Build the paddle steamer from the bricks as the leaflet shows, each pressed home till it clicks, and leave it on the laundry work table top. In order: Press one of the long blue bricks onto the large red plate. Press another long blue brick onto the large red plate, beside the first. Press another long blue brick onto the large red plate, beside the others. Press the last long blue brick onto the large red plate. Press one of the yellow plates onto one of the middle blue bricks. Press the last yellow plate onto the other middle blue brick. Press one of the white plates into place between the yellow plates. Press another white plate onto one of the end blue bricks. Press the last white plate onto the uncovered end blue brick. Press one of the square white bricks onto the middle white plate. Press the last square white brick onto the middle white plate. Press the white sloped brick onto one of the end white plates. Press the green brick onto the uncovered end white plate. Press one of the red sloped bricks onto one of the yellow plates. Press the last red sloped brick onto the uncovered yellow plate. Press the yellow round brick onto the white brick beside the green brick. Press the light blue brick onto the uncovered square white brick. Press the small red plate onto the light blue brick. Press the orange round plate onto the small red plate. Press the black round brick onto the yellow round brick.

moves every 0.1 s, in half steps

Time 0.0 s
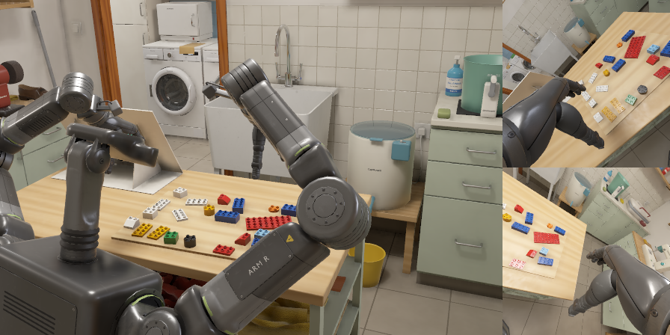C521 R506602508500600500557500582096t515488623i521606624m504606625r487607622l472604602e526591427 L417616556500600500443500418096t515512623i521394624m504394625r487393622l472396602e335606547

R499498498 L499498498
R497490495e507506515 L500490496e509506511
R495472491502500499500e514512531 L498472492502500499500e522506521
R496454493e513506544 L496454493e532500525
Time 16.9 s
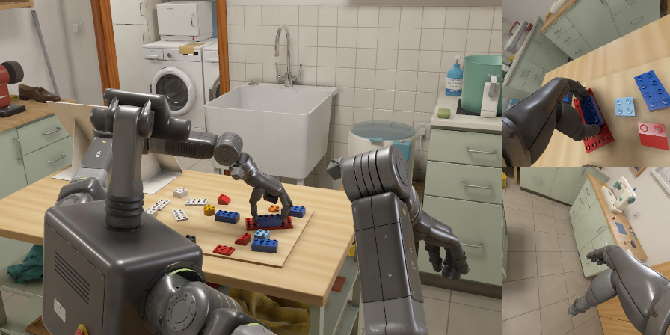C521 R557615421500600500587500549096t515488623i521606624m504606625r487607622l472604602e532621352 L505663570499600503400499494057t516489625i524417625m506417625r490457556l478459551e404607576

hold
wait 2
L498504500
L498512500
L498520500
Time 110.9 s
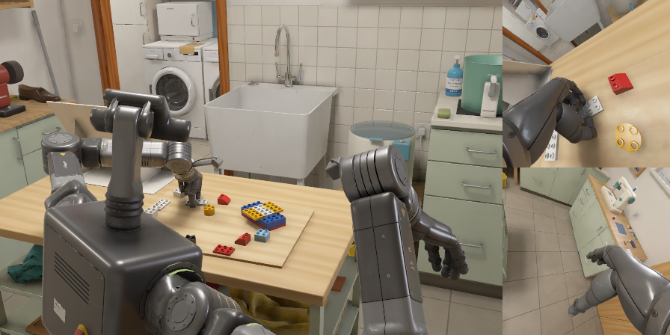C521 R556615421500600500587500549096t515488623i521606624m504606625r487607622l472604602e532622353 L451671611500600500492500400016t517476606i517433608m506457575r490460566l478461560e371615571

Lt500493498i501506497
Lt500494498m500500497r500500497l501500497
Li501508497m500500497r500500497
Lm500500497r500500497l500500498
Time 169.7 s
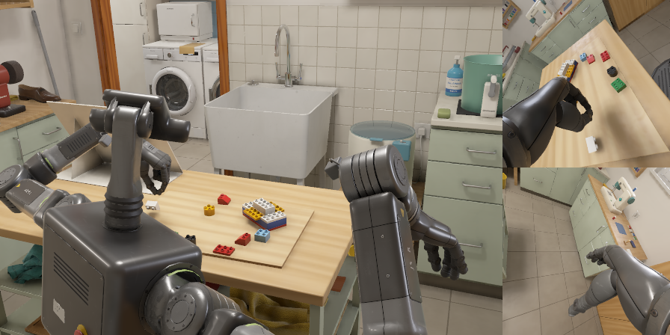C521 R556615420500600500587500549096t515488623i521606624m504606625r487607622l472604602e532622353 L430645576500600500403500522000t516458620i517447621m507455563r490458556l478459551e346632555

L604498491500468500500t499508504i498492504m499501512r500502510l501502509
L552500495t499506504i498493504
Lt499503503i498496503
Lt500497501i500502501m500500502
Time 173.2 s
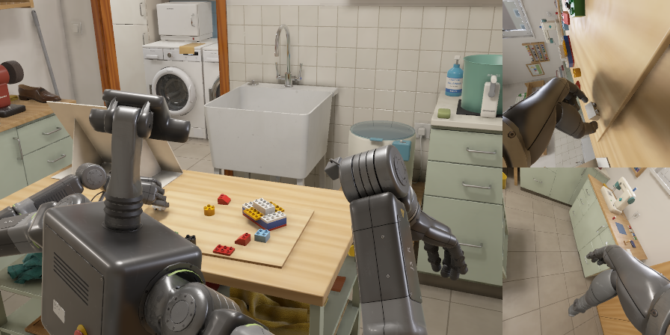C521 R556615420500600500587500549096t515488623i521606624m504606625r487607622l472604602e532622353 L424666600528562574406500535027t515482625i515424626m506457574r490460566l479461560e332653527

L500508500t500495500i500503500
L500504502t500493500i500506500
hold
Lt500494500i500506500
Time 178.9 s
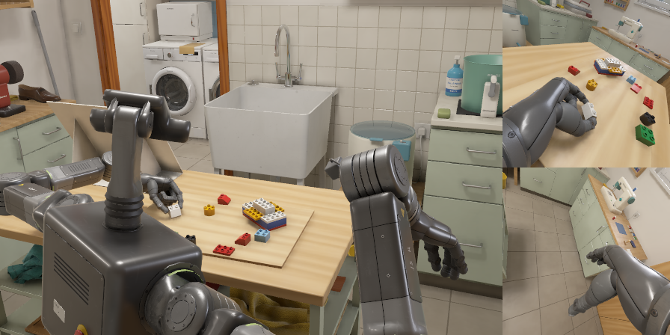C521 R556615421500600500587500549096t515488623i521606624m504606625r487607622l472604602e532622353 L437664590546557432417500444017t515476624i515430625m506455563r490457556l478458551e343633552

Lt500502500
Lt500506500i500495500m500500502r500501501l500501501
Lt500506500i500495500m500501506r500503503
Li499496500m500500506r500502506l501502505
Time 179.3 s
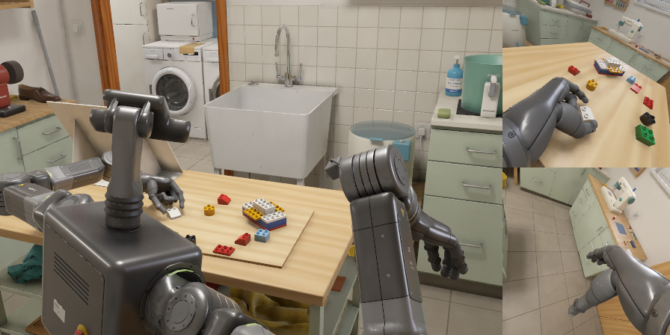C521 R556615421500600500587500549096t515488623i521606624m504606625r487607622l472604602e532622353 L437664590546557432417500444025t515481624i516425625m506456567r490460558l478459552e343633552

Lm500500506l501501503
Lm500500505l501501505
Lm500501504r500500502l501501504
Lr500500502l500501504
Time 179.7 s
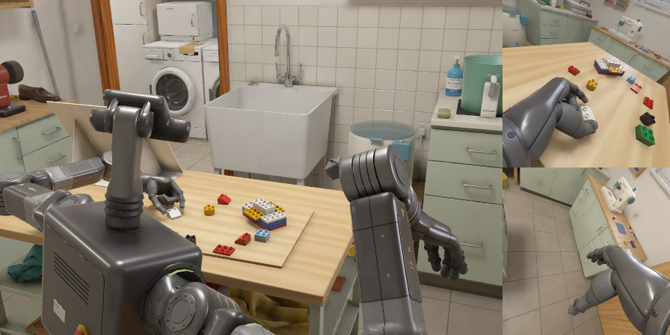C521 R556615421500600500587500549096t515488623i521606624m504606625r487607622l472604602e532622353 L437664590546557432417500444026t515482624i515424625m506457573r490460563l479461559e343633552

Lm500500501r500500502l500500502
Lr500500502
Lr500500502
L500484500
L500468498500500502500
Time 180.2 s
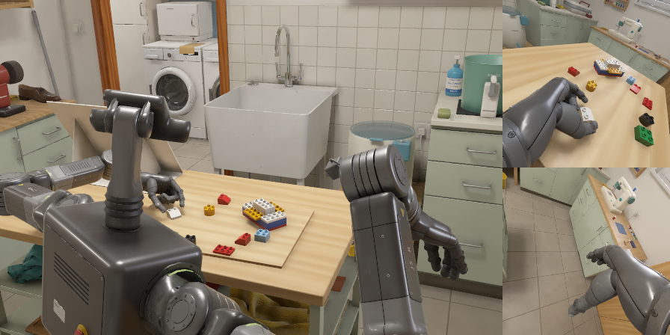C521 R556615421500600500587500549096t515488623i521606624m504606625r487607622l472604602e532622353 L437662591546557433417500444027t515482624i515424625m506457574r490460566l478461559e343633552

L502462498509500507500
L504468496520500514500
L504476496530500521500
L503484494539500526500
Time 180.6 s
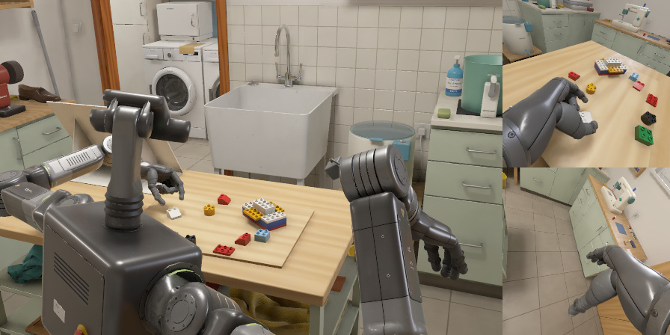C521 R556615421500600500587500549096t515488623i521606624m504606625r487607622l472604602e532622353 L437657590539573443417500444027t515482624i515424625m506457574r490460566l478461559e343633551

L505486493541500528500
L505486493541500528500
L507488491543500530500
L507492489543500530500e507498505
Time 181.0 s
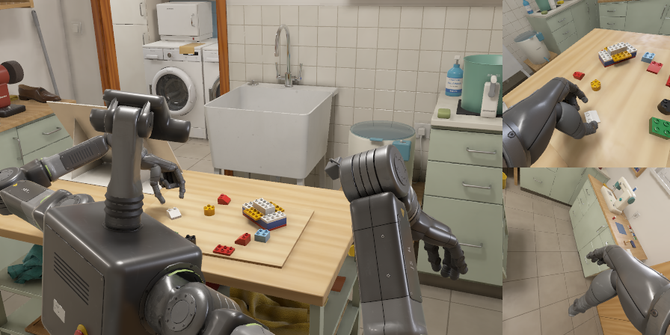C521 R556615421500600500587500549096t515488623i521606624m504606625r487607622l472604602e532622353 L437655589521593470418500443027t515482624i515424625m506457574r490460566l478461559e343632552

L507494491539498526500e509498509
L509494491534498523500e511494511
L507496491528500519500e509492511
L505500491522500516500e507492511
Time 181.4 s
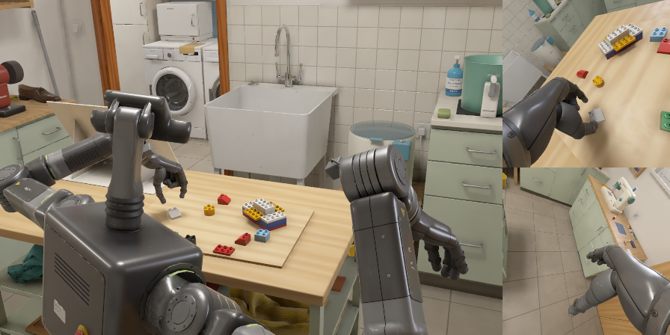C521 R556615421500600500587500549096t515488623i521606624m504606625r487607622l472604602e533622353 L438655589505600493418500443027t515482624i515424625m506457574r490460566l478461559e344631554

L503500494515500513500e507494509
L504498496511502509500
hold
hold
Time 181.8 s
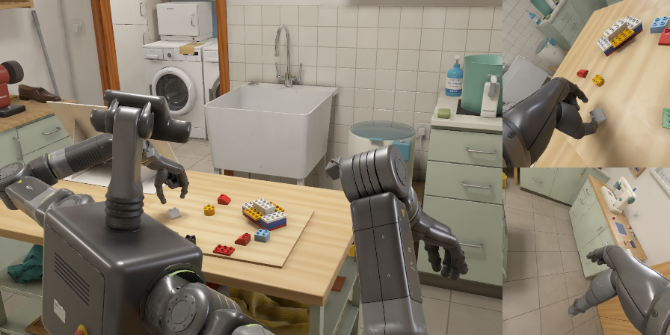C521 R556615421500600500587500549096t515488623i521606624m504606625r487607622l472604602e533622353 L438655588500600500418500443027t515482624i515424625m506457574r490460566l478461559e346630555

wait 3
L500500500
hold
L498500500
hold
L500500500
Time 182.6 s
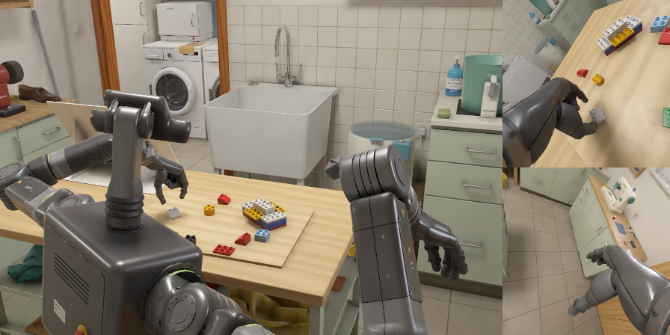C521 R556615421500600500587500549096t515488623i521606624m504606625r487607622l472604602e533622353 L438655588500600500418500443027t515482624i515424625m506457574r490460566l478461559e346630555

L500502502t500499500i500501500
L497512508t500495500i500505500r500500499
L493522515502502500500t499500500i500501500r500500501
L495524513t500501500
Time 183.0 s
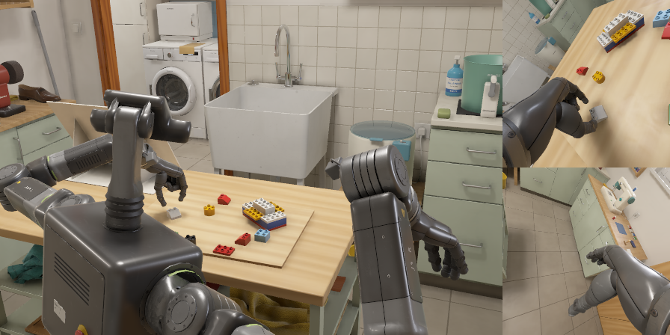C521 R556615421500600500587500549096t515488623i521606624m504606625r487607622l472604602e533622353 L437659590500600500417500444024t515480624i515426625m506457574r490460566l478461559e345630554

L498518504500502500500
L500510500
hold
Lr500500499
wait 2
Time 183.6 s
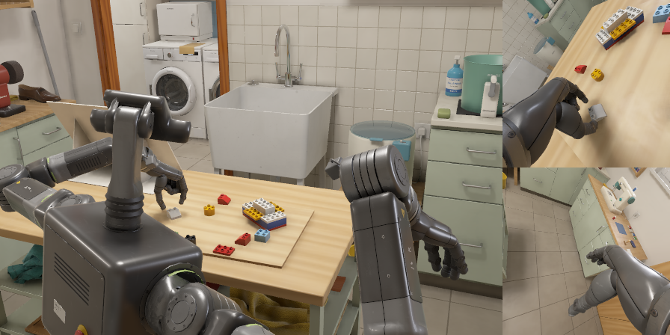C521 R556615421500600500587500549096t515488623i521606624m504606625r487607622l472604602e533622353 L437661590500600500417500444025t515482624i515425625m506457574r490460566l478461559e344630553

L500510498
L500520498
L498522500
L500518500t500497500i500503500
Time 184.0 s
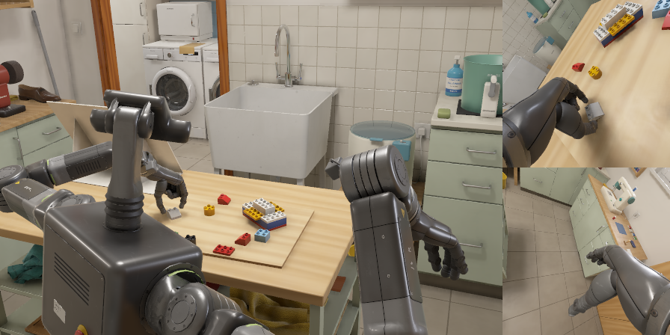C521 R556615421500600500587500549096t515488623i521606624m504606625r487607622l472604602e533622353 L437664590500600500417500444025t515482624i515426625m506457574r490460566l478461559e344630553

L500510500t500495500i500505500
L500502500i500505500
Lt500496500i500505500
Lt500496500i500505500
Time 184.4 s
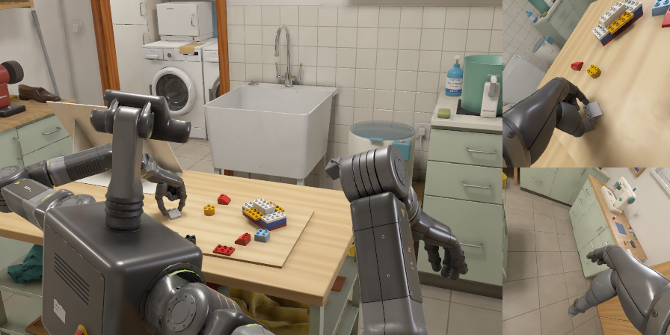C521 R556615421500600500587500549096t515488623i521606624m504606625r487607622l472604602e533622353 L437665590500600500417500444017t515476624i515432626m506457574r490460566l478461559e343630552

Lt500496500i500505500
Lt500497499i500504499
Lt501489498i502512497m500500498r500499498l501500498
Lt501481495i503519494m500500497r500500497
Lt502479494i503520493m500500497r500500497l501500497
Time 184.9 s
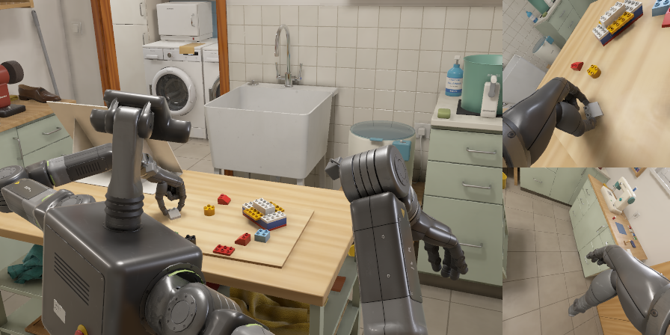C521 R556615421500600500587500549096t515488623i521606624m504606625r487607622l472604602e533622353 L437665590500600500417500444015t515475624i516434625m506456571r490460564l479461558e343630552

Lt502478494i503521493m500500497r500500497
Lm500500497r500500497l501500498
Lm500500497r500500497l500500498
Lm500500497r500500497l500500498
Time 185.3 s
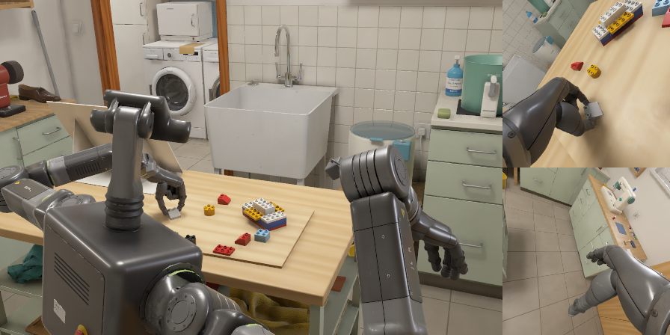C521 R556615421500600500587500549096t515488623i521606624m504606625r487607622l472604602e533622353 L437665590500600500417500444014t515475624i516434625m507456568r490460561l479461555e343630552

hold
L500496500m500500497r500499497l500499498
L500478500
L502454500
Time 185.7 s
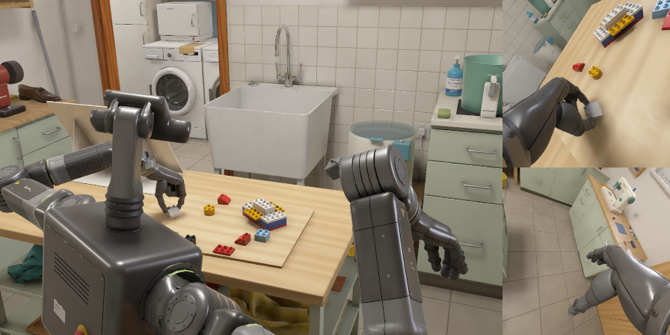C521 R556615421500600500587500549096t515488623i521606624m504606625r487607622l472604602e533622353 L437662590500600500417500444014t515475624i516434625m507456564r490459557l478460552e343630553

L514430497m500499498r500499499l500499499
L529418493
L567430483
L602448474r499499499l500499499
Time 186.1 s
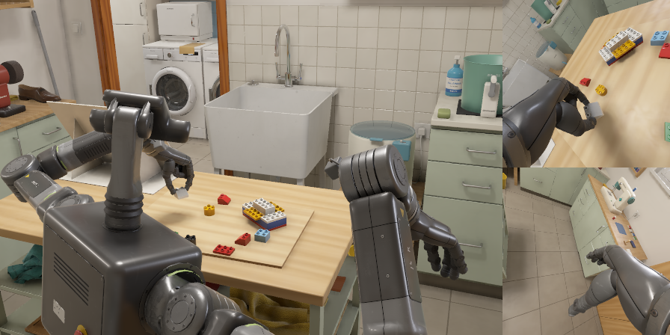C521 R556615420500600500587500549096t515488623i521606624m504606625r487607622l472604602e533622353 L444649588500600500417500444015t515475624i516434625m507455563r490459557l478459552e351627560

Re498500500 L625470467e601448566
L631488465e608444557
L629494465
L627500465
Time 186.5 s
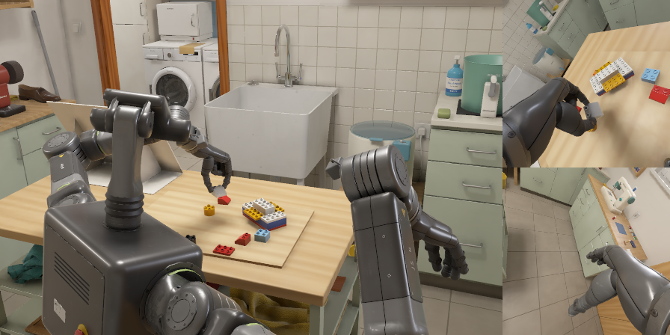C521 R556615421500600500587500549096t515488623i521606624m504606625r487607622l472604602e532622353 L474645580499600500417499444015t515475624i516434625m507455563r489458556l478458551e374616572

L627500465
L625500465502500500500e627464519
L613502468
L598504474
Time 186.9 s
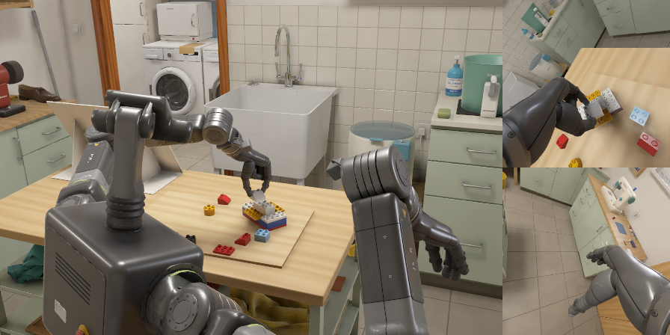C521 R557615421500600500587500549096t515488623i521606624m504606625r487607622l472604602e533622353 L500645573499600501417499444015t515475624i516434625m507455563r489458556l478458551e401609577

L570516481t503478493r500499500
L543528488
L518530496
L504522500
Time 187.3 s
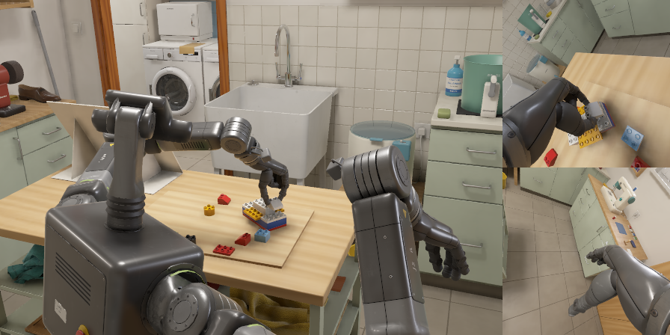C521 R557615421500600500587500549096t515488623i521606624m504606625r487607622l472604602e533622353 L509651571499600501417500444014t516474624i516434625m507455563r490457556l478458551e412609576

L498510500
hold
hold
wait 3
L496498500
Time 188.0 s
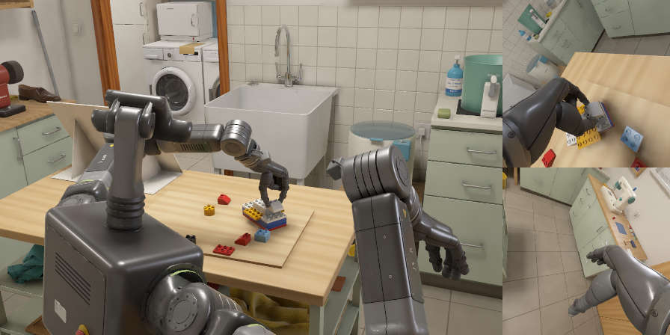C521 R557615421500600500587500549096t515488623i521606624m504606625r487607622l472604602e533622353 L509652571499600501417500444014t516474624i516434625m507455563r490457556l478458551e412610577

L494496501
hold
hold
hold
L494504501500502498500
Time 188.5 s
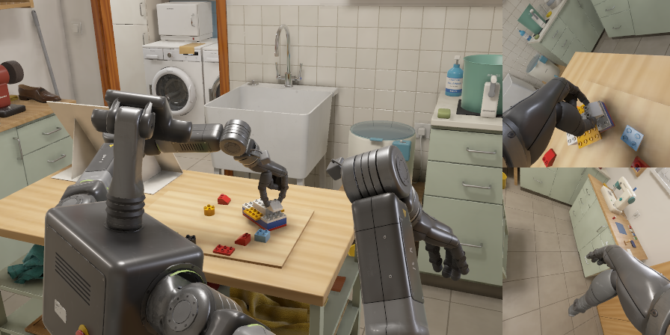C521 R557615421500600500587500549096t515488623i521606624m504606625r487607622l472604602e533622353 L509652571499600501417500444014t516474624i516434625m507455563r490457556l478458551e411610577

L492510501500506498500
L492514503
L494516503
L496514500e496500500
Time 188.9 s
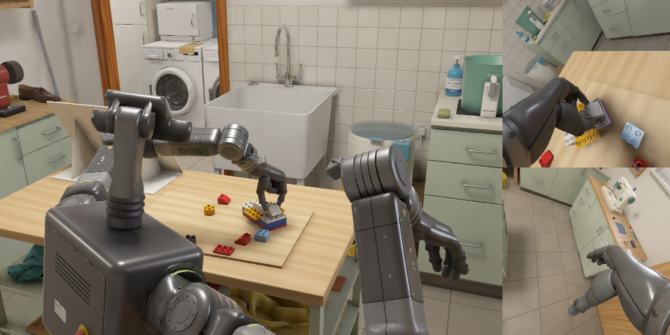C521 R557615421500600500587500549096t515488623i521606624m504606625r487607622l472604602e533622353 L508655572500600501416500447014t516474624i516434625m507455563r490457556l478458551e409612577

L498510500
hold
L496500500
hold
hold
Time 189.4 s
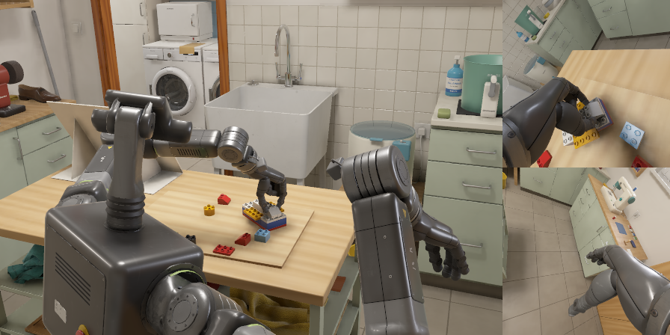C521 R557615421500600500587500549096t515488623i521606624m504606625r487607622l472604602e533622353 L508656572500600501416500446014t516474624i516434625m507455563r490457556l478458551e409612577

hold
L498502500t503474491i503526490
L498510500t503472490i503527489
L498516500
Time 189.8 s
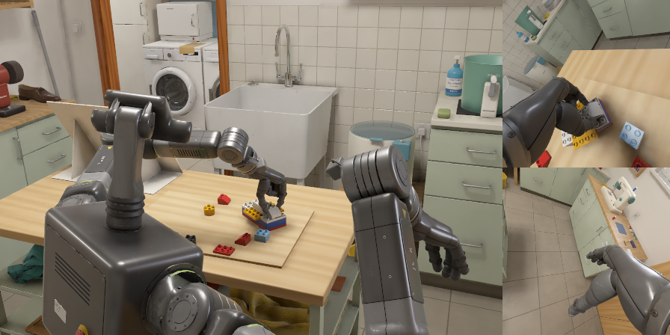C521 R556615420500600500587500549096t515488623i521606624m504606625r487607622l472604602e533622353 L508657572501600501415501447014t516474624i515434625m507455563r490457556l478458551e409612577

L498520500i505527490
L498522500
L496520500
L496522500
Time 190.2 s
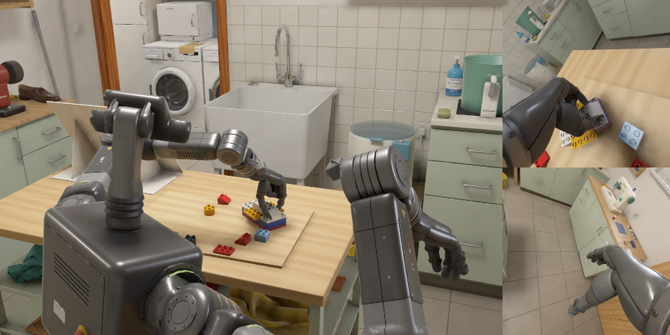C521 R556615420500600501587500549096t515488623i521606624m504606625r487607622l472604602e533622353 L508658572501600501416502447014t516474624i515434625m507455563r490457556l478458551e409613577

L498524500500500502500
Lt502473491i505528489
hold
hold
L496512500t501486497i502515496
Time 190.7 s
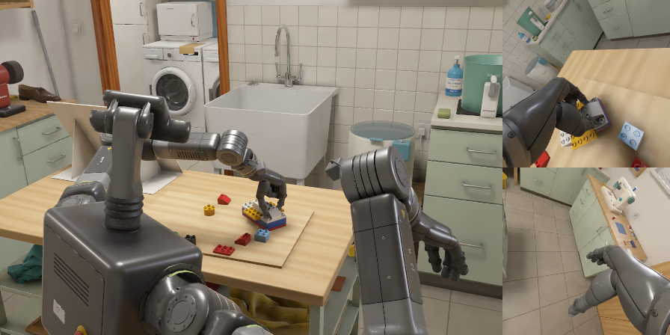C521 R556615420500600501587500549096t515488623i521606624m504606625r487607622l472604602e533622353 L508658572501600502416502446014t515474624i515434625m507455563r490457556l478458551e409613577

L496504500t500499500i499500500
L498502500t500501500i500499500
L498502500t500501500i500499500
L496498500t500502500i500499500
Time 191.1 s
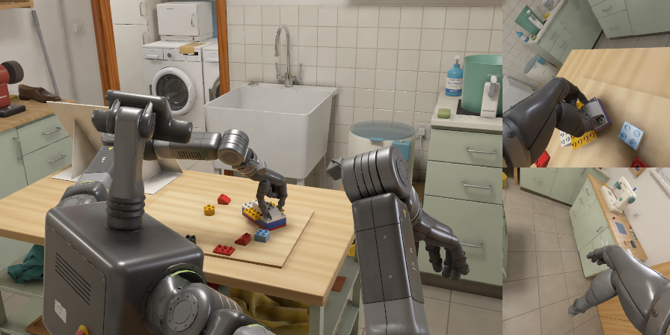C521 R557615421500600500587500549096t515488623i521606624m504606625r487607622l472604602e533622353 L508658572500600501416501447018t515476624i515431625m507455563r490457556l478458551e409613577

L496494500t500502500i500498500
L498480500t500504500i500495500m500501504r500501504l501502503
L496466500t500502500i500497500m500501506
L481452496500504500500t500503500i500497500m500501507l501503504
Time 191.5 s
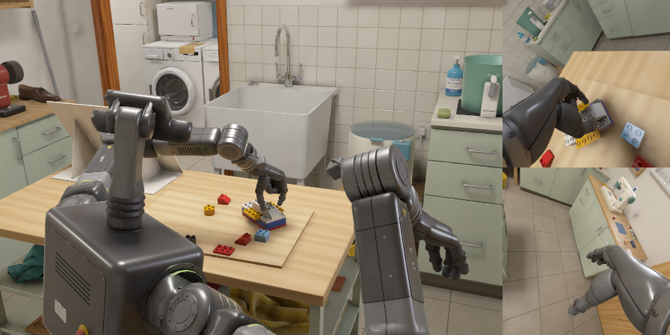C521 R557615421500600500587500549096t515488623i521606624m504606625r487607622l472604602e533622353 L507653572500600501415501447022t515479624i515427626m507457568r490458559l478460554e409612577

L461446490500510500500i500498500m500500506r500503504l500501505
L424462480500518500500m500500505r500502504e427490497
L392482471500524500500
L376494466498530500500r500500502l501500502
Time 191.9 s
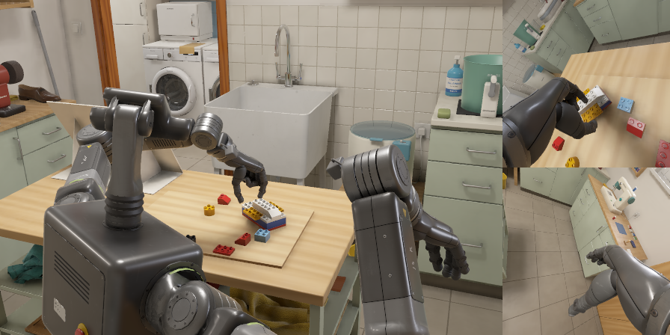C521 R557615420500600501587500549096t515488623i521606624m504606625r487607622l472604602e532621352 L493647568501600502410501457025t515481624i515425626m507457573r490460563l478461558e395610577

L374500466498534500500m500500501r500500502
L378500468498536500500
L380502468498538502500r500499501
L378506466498538502500
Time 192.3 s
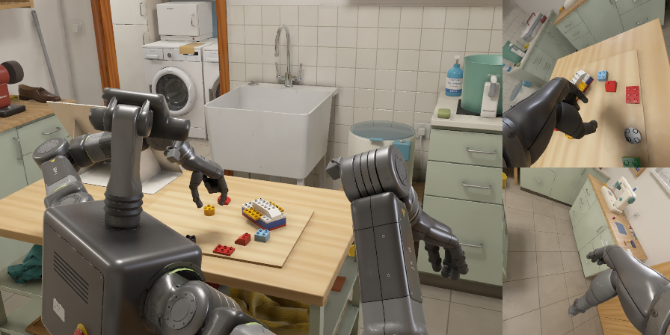C521 R556615421500600500587500549096t515488623i521606624m504606625r487607622l472604602e532621352 L464647560501600501401501485025t515481624i515425626m507457574r490460565l479461559e368619570

L380514466498536500500
L394526470498530500500e401548432
L413538477498524502500e421544436
L444546486498518502500e447534451
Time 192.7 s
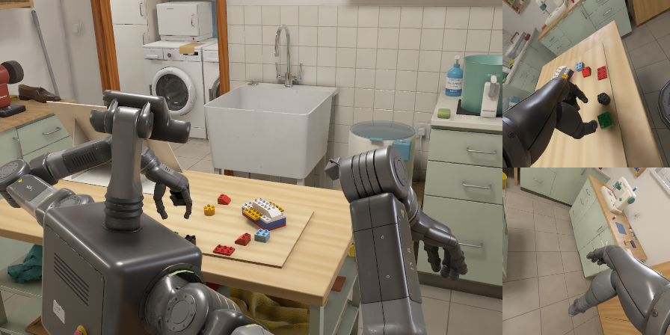C521 R556615420500600500587500549096t515488623i521606624m504606625r487607622l472604602e533622353 L443653554501600501400501505025t515481624i515425626m507457574r490460566l479461559e347629556

L469548493498512502500e466520465
L486538497500508502500e482510482
L494524499e491504493
L498512500
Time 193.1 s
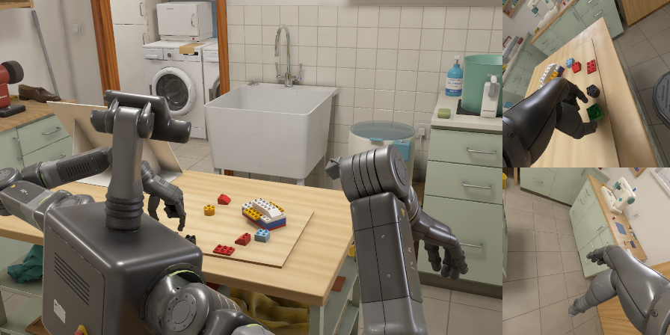C521 R556615420500600500587500549096t515488623i521606624m504606625r487607622l472604602e533622353 L440660553501600500400500510025t515481624i515425626m507457574r490460566l479461559e342632551

hold
hold
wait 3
L502498500
L504500502
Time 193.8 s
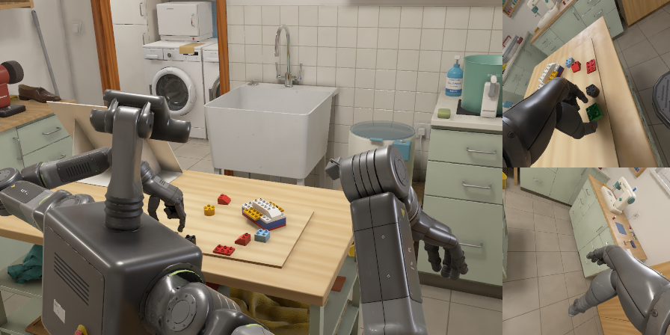C521 R556615420500600500587500549096t515488623i521606624m504606625r487607622l472604602e533622353 L440661553500600500400500510025t515481624i515425626m507457574r490460566l479461559e342632551

hold
hold
hold
L502510500498502500500
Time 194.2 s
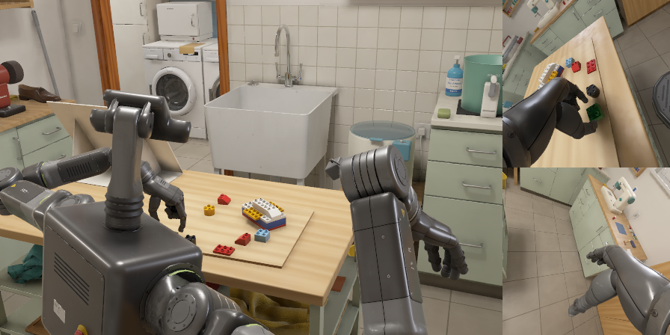C521 R556615420500600500587500549096t515488623i521606624m504606625r487607622l472604602e533622353 L441661553500600500400500510025t515481624i515425626m507457574r490460566l479461559e342631551

L502520500
L502522502
L500518502500502500500t500498500i500504500
L500510500t500496500i500506500
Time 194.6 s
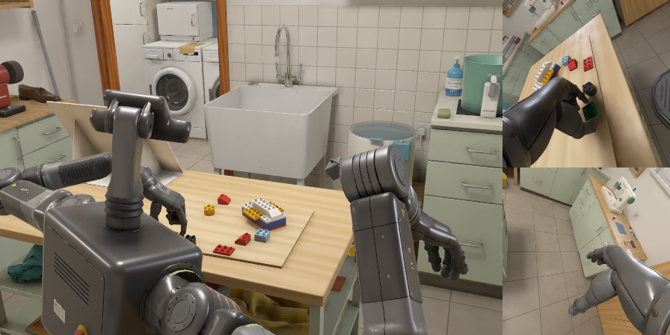C521 R556615420500600500587500549096t515488623i521606624m504606625r487607622l472604602e533622353 L441665553500600500401500511023t515480624i515427626m507457574r490460566l479461559e342631550

Lt500496500i500506500
Lt500496500i500506500
Lt500497500i500506500
Lt500497500i500504500
Lt500494499i501508498m500500499
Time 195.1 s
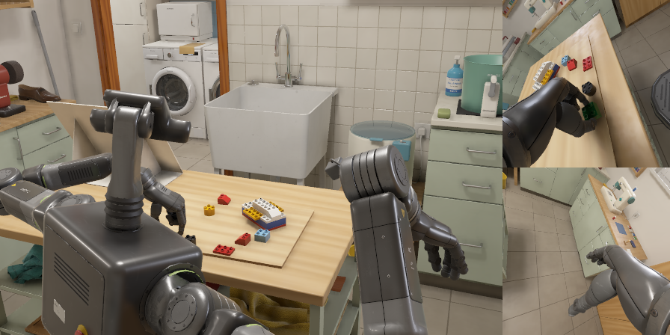C521 R556615420500600500587500549096t515488623i521606624m504606625r487607622l472604602e533622353 L441666553500600500401500511017t515477624i515433626m507457574r490460566l479461559e342631550

Lt501486497i502515495m500500497r500500497l500500498
Lt502479494i504521492l501500497
Li503519493m500500497r500500497
Lt502477493i503520493m500500497r500500497l501499497
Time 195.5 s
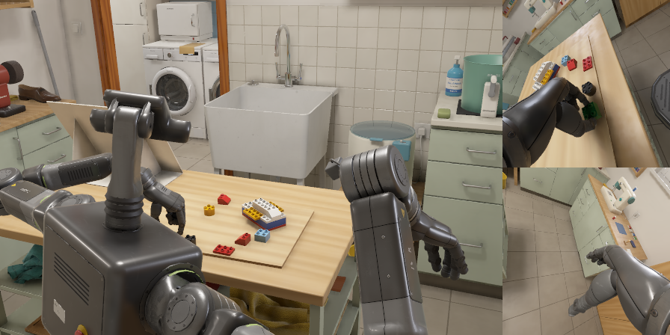C521 R556615420500600500587500549096t515488623i521606624m504606625r487607622l472604602e533622353 L441666553500600500401500511015t515476624i516435625m507457571r490460563l479461557e342631550

Lt502478494m500500497
Lm500500497r500500497l500500498
L500496500m500500497r500499497l500500498
L500478500
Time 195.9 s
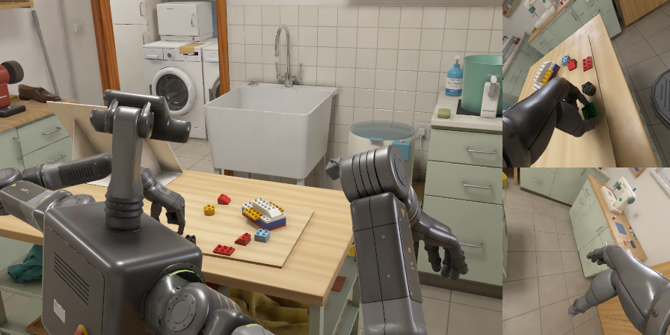C521 R556615420500600500587500549096t515488623i521606624m504606625r487607622l472604602e533622353 L441665553500600500401500511015t515476624i515435625m507457567r490460559l479460554e342631550

L502458502500498500500m500500497r500499498l500499498
L509436507500494500500
L520422514500490500500
L548428533500482500500m500499499r500499499l500499499
